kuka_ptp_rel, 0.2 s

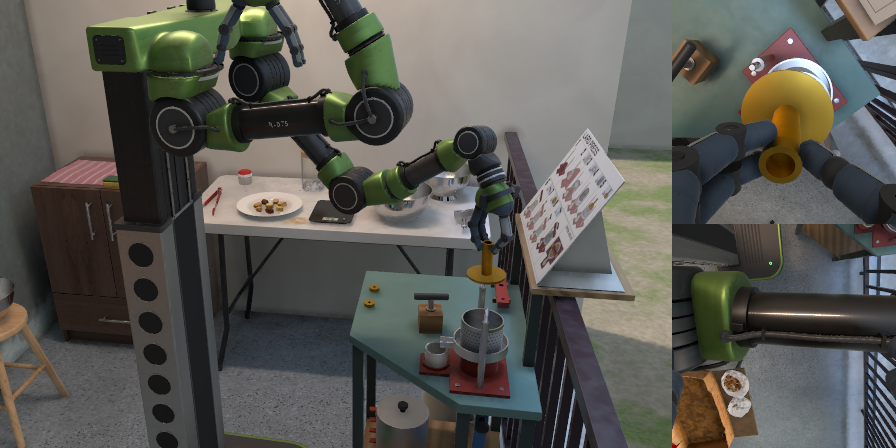R joints 6 91 122 4 108 -3, 238 -246 1569, 0 0 -100, 100 0 0, 126, tips 0 -75 146, 12 74 147, -12 74 147. L joints -19 41 85 15 -90 160, 676 -7 1122, -2 3 -100, 73 -69 -4, 14, tips 0 17 144, 12 -13 146, -12 -15 147. Torso joints 699. Base. Camera 607 -1381 1762, -18 90 -40, 98 20 -1

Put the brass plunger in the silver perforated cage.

R: PTP_REL {A1 -0.09, A2 0.00, A3 0.00, A4 -0.05, A5 -0.01, A6 0.06}
L: PTP_REL {A1 -0.64, A2 -1.82, A3 -2.84, A4 -0.14, A5 4.62, A6 -0.75}
L: GRIP(0.6)
